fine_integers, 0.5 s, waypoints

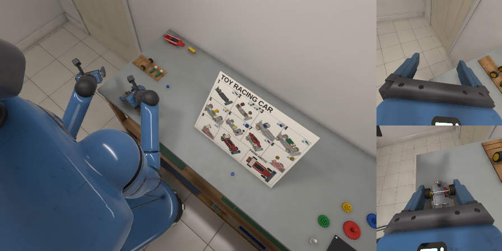R 446 138 32, 17 77 -62, 98 -21 0, 69. L 438 319 100, 58 58 -57, 71 -71 0, 94. Base. Camera 35 -433 1002, 37 22 -90, 47 -88 -2
44614,13754,3242,-18808,-15170,-9183,6886,43790,31912,9971,-23187,-9648,-12117,9400,0,0,0

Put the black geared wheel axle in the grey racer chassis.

44619,13752,3380,-18809,-15169,-9181,5889,43810,31912,9992,-23188,-9648,-12114,9400,18,6,1
